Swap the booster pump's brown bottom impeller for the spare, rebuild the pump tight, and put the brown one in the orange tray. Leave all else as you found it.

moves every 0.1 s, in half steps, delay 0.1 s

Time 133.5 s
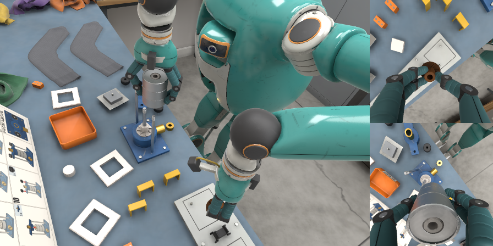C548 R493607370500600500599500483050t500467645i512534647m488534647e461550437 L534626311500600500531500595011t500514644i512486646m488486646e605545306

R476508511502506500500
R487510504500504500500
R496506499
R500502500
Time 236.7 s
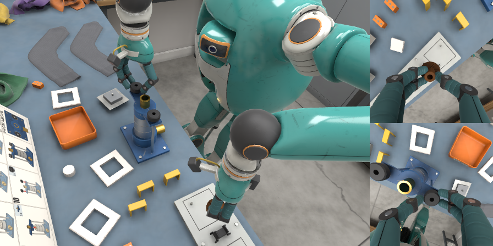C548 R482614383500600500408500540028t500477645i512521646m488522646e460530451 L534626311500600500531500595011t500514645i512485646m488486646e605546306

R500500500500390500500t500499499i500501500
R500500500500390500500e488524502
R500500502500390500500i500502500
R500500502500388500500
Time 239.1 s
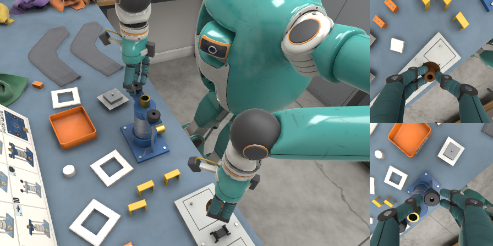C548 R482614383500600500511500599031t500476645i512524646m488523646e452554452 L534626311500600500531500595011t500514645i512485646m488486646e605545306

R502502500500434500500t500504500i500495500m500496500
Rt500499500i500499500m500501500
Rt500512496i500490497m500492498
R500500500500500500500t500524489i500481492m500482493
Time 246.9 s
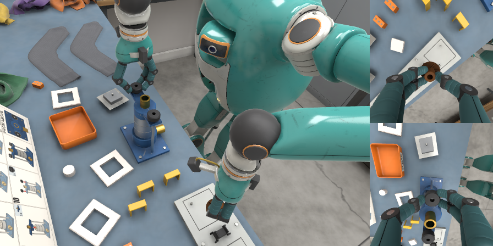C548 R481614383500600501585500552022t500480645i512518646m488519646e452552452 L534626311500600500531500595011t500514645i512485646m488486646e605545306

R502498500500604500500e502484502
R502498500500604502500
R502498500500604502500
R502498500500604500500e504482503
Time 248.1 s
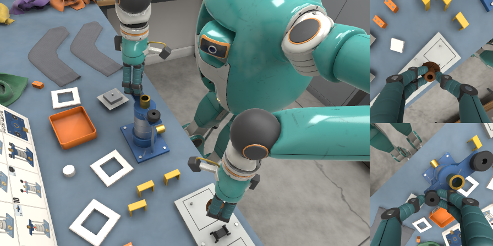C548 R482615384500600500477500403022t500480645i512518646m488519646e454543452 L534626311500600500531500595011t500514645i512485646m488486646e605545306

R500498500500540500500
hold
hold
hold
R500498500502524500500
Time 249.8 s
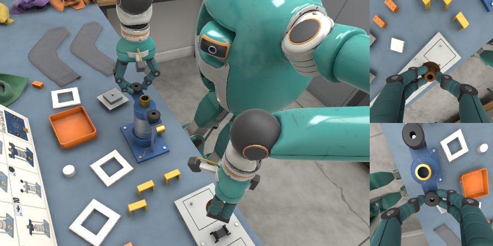C548 R482615383500600500404500472022t500480645i512518646m488519646e457537451 L534626311500600500531500595011t500514645i512485646m488486646e605545306

hold
R500498500500544500500
R498498500500580500500
R498498500500560500500
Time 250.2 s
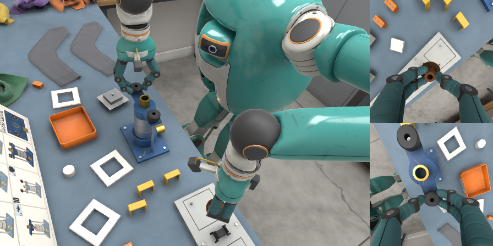C548 R482615383500600500401500486022t500480645i512518646m488519646e457536451 L534626311500600500531500595011t500514645i512485646m488486646e605546306

R500498502
hold
hold
R500498502500546500500i500479491e508484497
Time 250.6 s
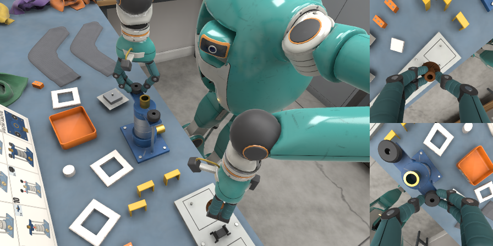C548 R482615383500600500401500512022t500480645i512518646m488520646e458535451 L534626311500600500531500595011t500514645i512485646m488486646e605545306

R500498502500582500500
R500498502500560500500
R499498504500524498500
hold
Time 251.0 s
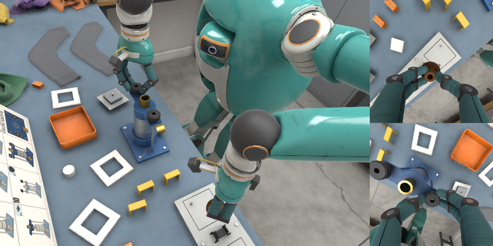C548 R482614382499600499411500546021t500480645i512517646m488521646e459532450 L534626311500600500531500595011t500514645i512485646m488486646e605545306

Rt500528486i500482492
R503500506502502500500t500522491i500486495m500481493
Rt500508497i500495498m500493498
Rt500499500i500501500m500501500
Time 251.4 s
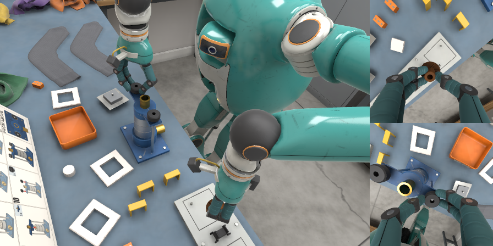C548 R482615382500600499413500549021t500480645i512516646m488521646e459532450 L534626311500600500531500595011t500514645i512485646m488486646e605545306

Rt500498500i500502500m500502500
Rt500497500i500503500m500503500
Rt500498500i500502500m500503500
Rm500502500
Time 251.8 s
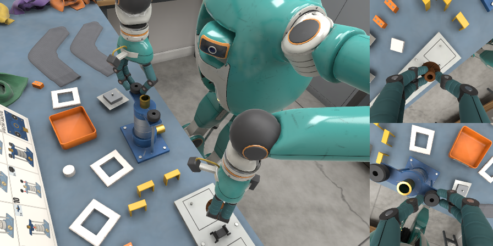C548 R482614383500600500413500549028t500477645i512519646m488523647e459532451 L534626311500600500531500595011t500514645i512485646m488486646e605546306

R500500500i500501499
R500498500
R500484500
R500470500t500497500i500505500m500503500
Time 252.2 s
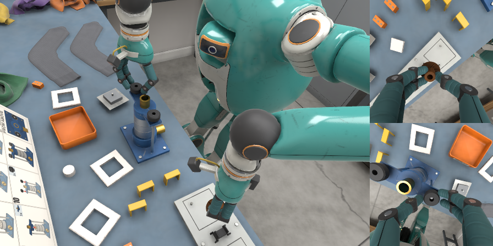C548 R482614383500600500413500549031t500476645i512521646m488525647e459532451 L534626311500600500531500595011t500514645i512485646m488486646e605546306

R500462498500496500500t500496500i500506501
R502462498500490500500
R503470496500480500500i500504501
R503480492500470500500t500499500e504494499
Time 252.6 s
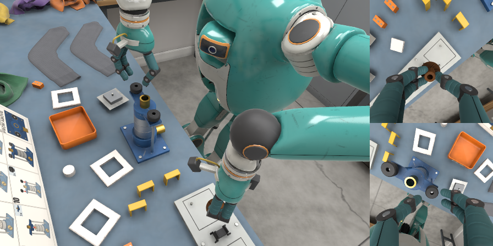C548 R482606383500600500410500544038t500472645i512526646m488527647e460529452 L534626311500600500531500595011t500514645i512485646m488486646e605546306

R505486491500466500500e505498493
R508486487500464500500t500499500e503502492
R510490483500464500500e504508482
R513494480500464500500e507508479
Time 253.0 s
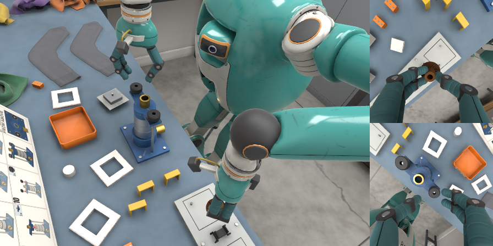C548 R484603381500600500402500520040t500471645i512528647m488528647e461529451 L534626311500600500531500595011t500514645i512485646m488486646e605545306

R514496476500464500500e510508475
R516498472500464500500
R518504470500464500500
R519502466500464500500
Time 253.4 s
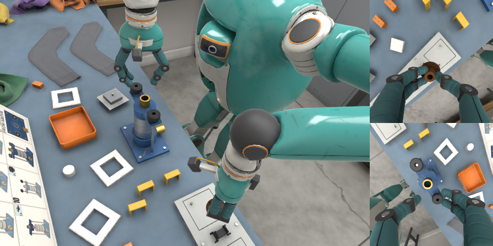C548 R487602375500600500400500492040t500471645i512528647m488528647e463531446 L534626311500600500531500595011t500514645i512485646m488486646e605546306

R519506466500466500500
R519508468500466500500
R516508472498464500500
R514508474498464500500
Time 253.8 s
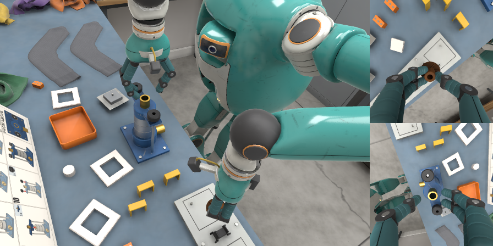C548 R491603368500600500406500466040t500471645i512528647m488528647e466535438 L534626311500600500531500595011t500514645i512485646m488486646e605546306

R513506478500466500500
R513504480500466500500e513508480
R511504481500464500500e510508485
R508504485500464500500e508510487
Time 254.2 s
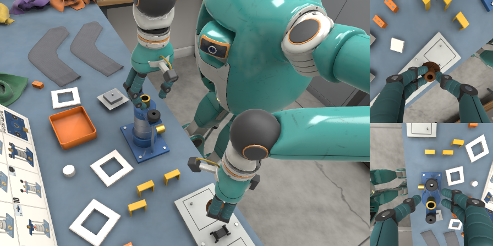C548 R494605363500600500419500442040t500471645i512528647m488528647e468538434 L534626311500600500531500595011t500514645i512485646m488486646e605546306

R506502489500470500500e507506491
R505506491500478500500
R505504493500488500500
R503502494
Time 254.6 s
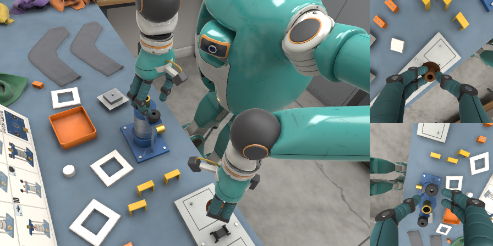C548 R495606360500600500432500427040t500471645i512528647m488528647e470539431 L534626311500600500531500595011t500514645i512485646m488486646e605545306

hold
hold
hold
R502514502
R502530502
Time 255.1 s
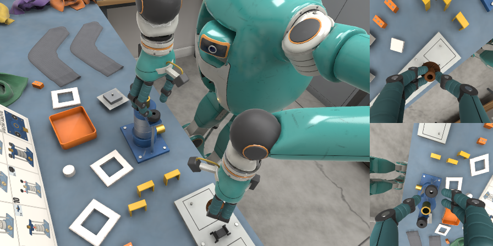C548 R495606360500600500432500426040t500471645i512528647m488528647e471540430 L534626311500600500531500595011t500514645i512485646m488486646e605545306

R500538502
R500534500t500504500i500496500m500496500
R500524500t500510500i500495500m500495500
R500510500t500510500i500495500m500495500
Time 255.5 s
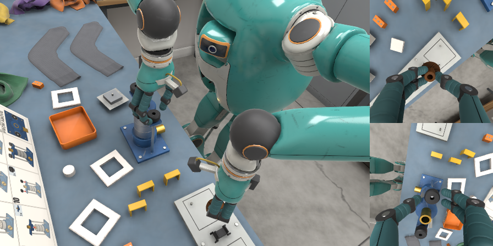C548 R496613360500600500432500426037t500473645i512526647m488526647e470544429 L534626311500600500531500595011t500514645i512485646m488486646e605545306

Rt500504500i500495500m500495500
Rt500499500i500495500m500495500
Rt500501500i500498500m500498500
Rt500514495i500491497m500491497
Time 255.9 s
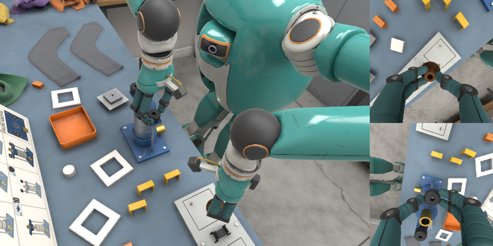C548 R496614360500600500432500426027t500477646i512521647m488521647e469544429 L534626311500600500531500595011t500514645i512485646m488486646e605545306

R500500500500504500500t500527488i500483493m500482493
R500500500500522500500t500535481i500475489m500475489
R500500498500544500500t500533482
R498500498500554500500m500474489e506484501
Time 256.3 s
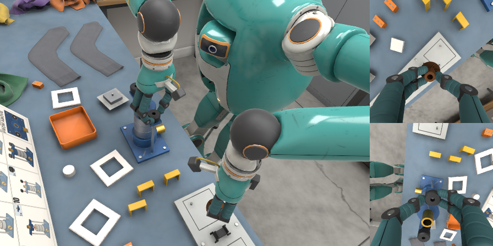C548 R496614360500600500424500434022t500481645i512519646m488520646e469544429 L534626311500600500531500595011t500514645i512485646m488486646e605545306

R498500500500552500500
R498498500500534500500m500475489
Rt500531483
hold
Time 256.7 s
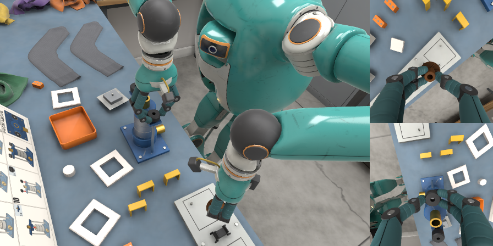C548 R496614360500600500409500459022t500481644i512519646m488520646e470542429 L534626311500600500531500595011t500514645i512485646m488486646e605545306

hold
R498500500500544500500
R496500497500580500500
R496500499500560500500
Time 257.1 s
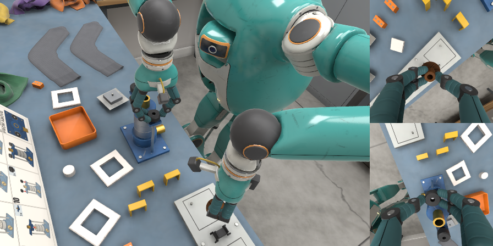C548 R496614360500600500402500479022t500481645i512519646m488520646e471542429 L534626311500600500531500595011t500514645i512485646m488486646e605545306

hold
R498500502500506500500
hold
hold
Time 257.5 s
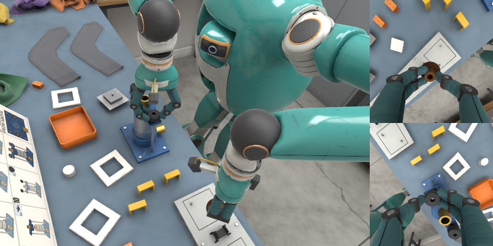C548 R496614360500600499400500496022t500481645i512519646m488520646e471541429 L534626311500600500531500595011t500514645i512485646m488486646e605545306

R496500499500544500500e508484499
R496500499502580500500
R496500499502560500500
R498500502500524500500t500531484i500478491
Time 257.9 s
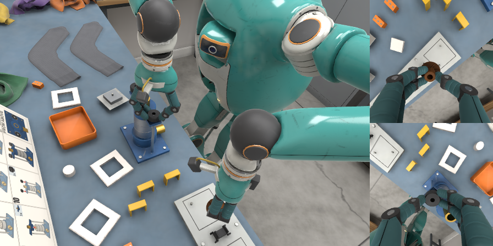C548 R496614359500600500405500530021t500481645i512518646m488520646e473538429 L534626311500600500531500595011t500514645i512485646m488486646e605546306

hold
hold
R498500502502544500500
R496500501502580500500
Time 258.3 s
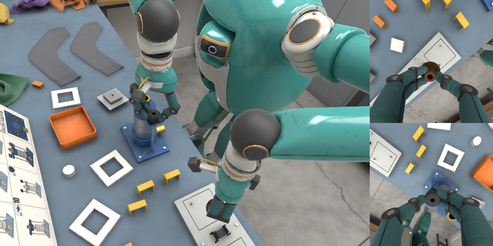C548 R496614359500600500407500537021t500481645i512518646m488521646e473538429 L534626311500600500531500595011t500514645i512485646m488486646e605545306

R498500502500562502500
Ri500480492
R499500504500506500500
hold
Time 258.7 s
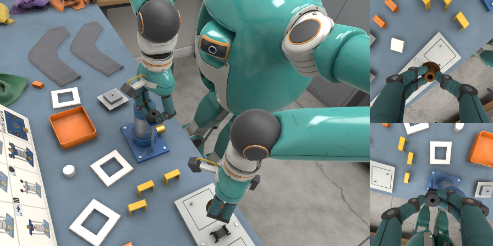C548 R495614359499600500425500566021t500481645i512518646m488521646e474536428 L534626311500600500531500595011t500514645i512485646m488486646e605545306

R499500504500506498500t500530485
R499500504500518500500
R499500504500528500500
R499500504498522500500
Rt500529485i500481492m500476490
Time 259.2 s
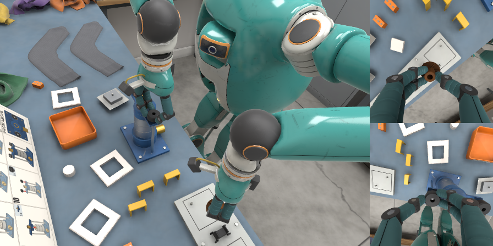C548 R495614359499600500432499573022t500481645i512518646m488521646e475536428 L534626311500600500531500595011t500514645i512485646m488486646e605545306

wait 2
Rt500515494i500490497m500487496
Rt500500501i500499500m500499500
Rt500498500i500501500m500501500
Rt500498500i500503500m500503500
R500502502500502498500t500498499i500504500m500504500
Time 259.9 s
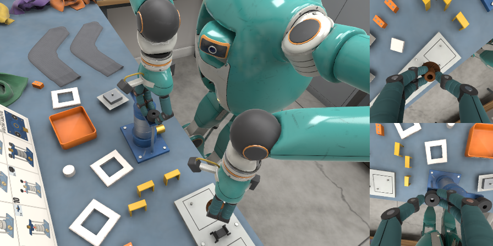C548 R495614359499600500435500576025t500478646i512519646m488521647e474535429 L534626311500600500531500595011t500514645i512485646m488486646e605545306

hold
Rm500504500
Rm500505500
R500502502500474500500e500500500 Lt500487494i500514494
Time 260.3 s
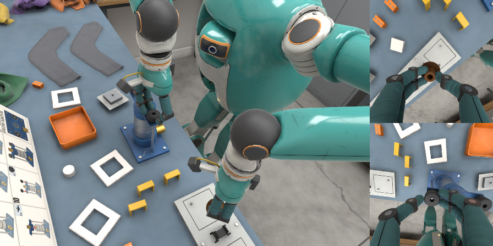C548 R495614359500600500436500577029t500476645i512522647m488523646e474536429 L534626311500600500531500595011t500514645i512485646m488486646e605546306

R502502502500432500500m500505500
R500502502500402500500m500506501
R500504502500392498500e486522502 Lt500485494m500512495
R500500502498392498500i500501499m500501500 Lt500484493i500515494m500513495
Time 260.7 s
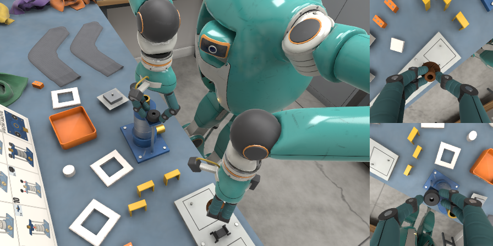C548 R495614360500600500406500533032t500476645i512523647m488527646e473538429 L534626311500600500531500595011t500515645i512486646m488486646e605546306

R502500502498392500500m500497500 Lt500483492
R500498502500392500500i500501500e490518503 Lt500483493
R500500502500392500500
R500500500500392500500t500499500e494514501
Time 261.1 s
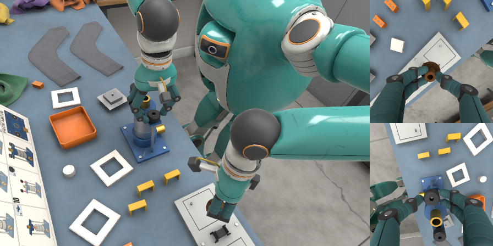C548 R495614360500600500411500454032t500476645i512523646m488525646e470542429 L534626311500600500531500595011t500515645i512486646m488486646e605545306

R500500500500392500500i500501500
R500500500500392500500 Lt500485493i500513494m500512495
R498502500500394498500t500499500i500501500e494518499 Lt500486494i500513495
R498500500500392498500 Lm500511496
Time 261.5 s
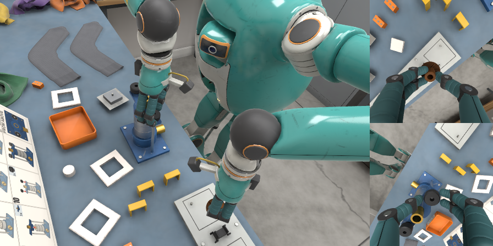C548 R495614360500600500472500404033t500475645i512524646m488525646e468546430 L534626311500600500531500595011t500515645i512486646m488486646e605545306

R500500500500392500500
R500500500500392500500e496512499
R498500500500392500500 Lt500487494i500512495
R498500500500392500500 Lm500510496
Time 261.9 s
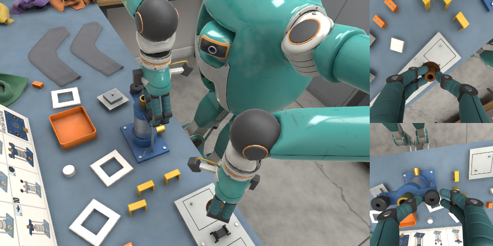C548 R495614360500600500551500414033t500475645i512524646m488525646e467550430 L534626311500600500531500595011t500515645i512486646m488486646e605546306

R500500500500392500500e500508498
R500500498500392500500
R500500498500392500500
R500502498500392500500t500504500i500496500m500495500 Lt500485494i500513495m500511496
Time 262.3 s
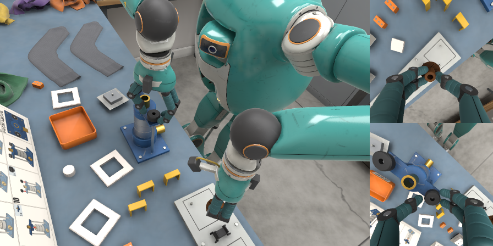C548 R495614360500600500598500478033t500475645i512524646m488525646e467552429 L534626311500600500531500595011t500515645i512486646m488486646e605545306

R500500498500392500500e500506498
R500498500500418500500i500496500
R500500500500460500500t500504500i500496500m500500501
Rt500505499i500496499m500496499
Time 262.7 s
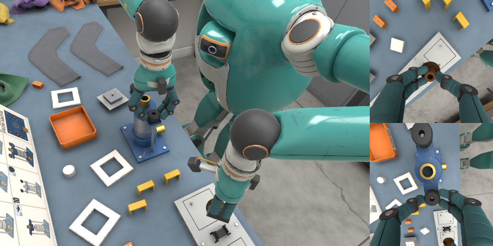C548 R495614360500600500590500543027t500477645i512522646m488521647e467554429 L534626311500600500531500595011t500515645i512486646m488486646e605546306

Rt500517494i500487496m500486495 Lt500486494i500512495
R500500500t500527486i500478491m500476490
R500500500500516500500t500522490i500483494m500481493 Lt500487494m500510496
R500500500500542500500t500523490i500482494m500480493
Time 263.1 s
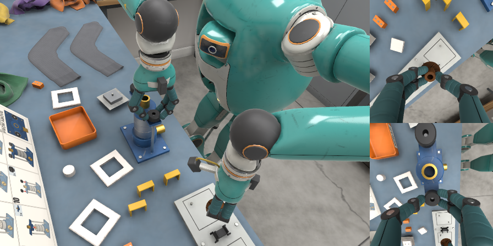C548 R495614360500600500590500543022t500480644i512519646m488520646e467554429 L534626311500600500531500595011t500515645i512486646m488486646e605546306

R500498502500560500500t500524489i500481493m500479492
R500498500500568500500t500527487i500479492m500476490e502490502
R500500500500554500500t500530484i500477490m500473488
R501498496498526500500t500531483m500471487 Lt500486494m500511496
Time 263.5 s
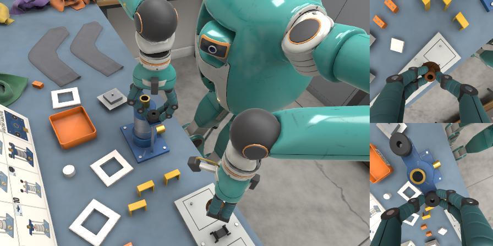C548 R495614361500600501600500503021t500481644i512516646m488521647e467554429 L534626311500600500531500595011t500515645i512486646m488486646e605545306

Rt500530484i500481491
Rt500529485i500482492m500472488
hold
R501498494500526502500
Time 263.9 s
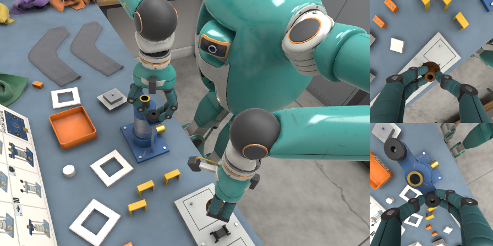C548 R495614361501600500600499497021t500481644i512516645m488521647e466553430 L534626311500600500531500595011t500515645i512486646m488486646e605545306

R501500494500566502500
R499498494498572502500i500484493
R497498490498540500500t500528486i500488495
Rt500526487i500492496
